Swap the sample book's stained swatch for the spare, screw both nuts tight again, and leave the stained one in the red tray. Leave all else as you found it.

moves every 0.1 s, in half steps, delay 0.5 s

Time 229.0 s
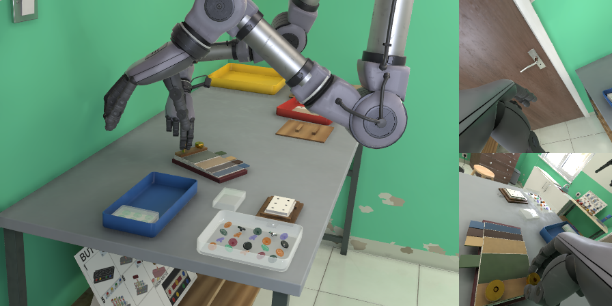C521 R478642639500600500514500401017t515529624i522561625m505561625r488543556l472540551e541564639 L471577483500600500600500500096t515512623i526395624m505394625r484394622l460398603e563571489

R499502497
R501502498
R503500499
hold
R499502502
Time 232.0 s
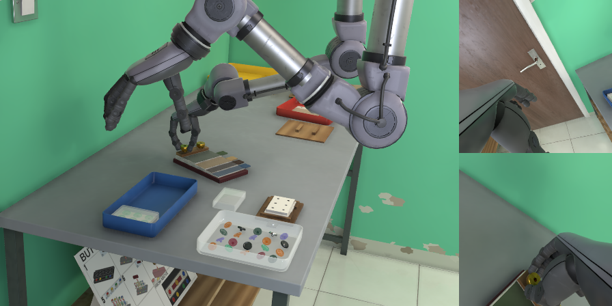C521 R477644639500600498420501559017t514529624i522561625m505562625r488543556l472540551e574571613 L471577483500600500600500500096t515512623i526395624m505394625r484394622l460398603e563571489

R503500499501610498500
R503500499502610496500
R504502497500608496500
R504500497499604497500
R505500498499606497500
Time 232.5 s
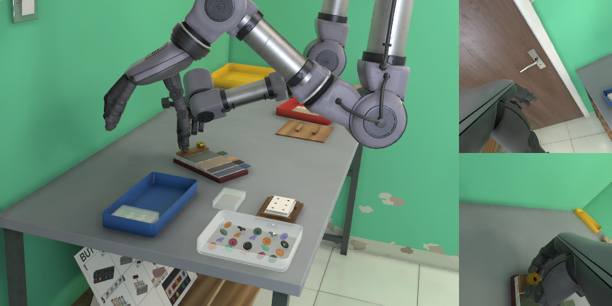C521 R477644639499600499501501600017t514529624i522561625m505562625r488543556l472540551e555571604 L471577483500600500600500500096t515512623i526395624m505394625r484394622l460398603e563571490

R504502497499606497500
R504500497499578497500
R504500497499538497500
hold
R501500498498502499500t503515496i500493498m500492497
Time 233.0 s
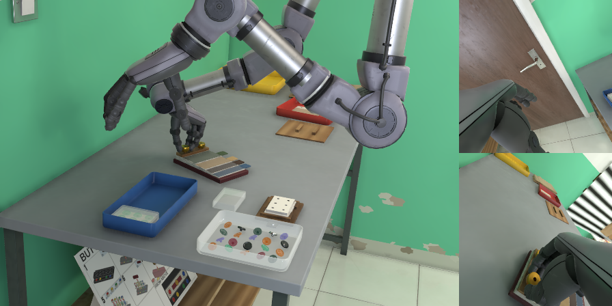C521 R478644639499600500584501555017t515529624i522561625m505562625r488543556l472540551e530564609 L471577483500600500600500500096t515512623i526395624m505394625r484394622l460398603e563571489

Rt503517495m500491496
hold
R501500498500498500500t501508498i500496499m500496498
R501500498500496500500t499500500i500499500m500500501
R501498498500488500500t499499500i500501500m500501500
